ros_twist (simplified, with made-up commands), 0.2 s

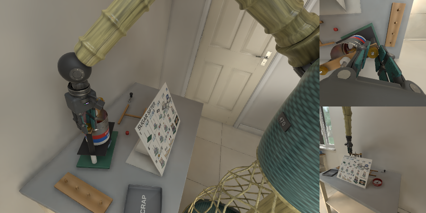R 807 52 265, 0 0 -100, 38 92 0, 25. Base. Camera 488 408 720, 12 -78 -61, -96 -26 14

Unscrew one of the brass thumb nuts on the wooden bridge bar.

twist: {linear: {x: -0.003, y: 0.002, z: 0.000}, angular: {x: -0.01, y: -0.06, z: 2.24}}
gripper: {position: 0.021}
cmd_vel: {linear: {x: 0.000, y: 0.000}, angular: {z: 0.00}}
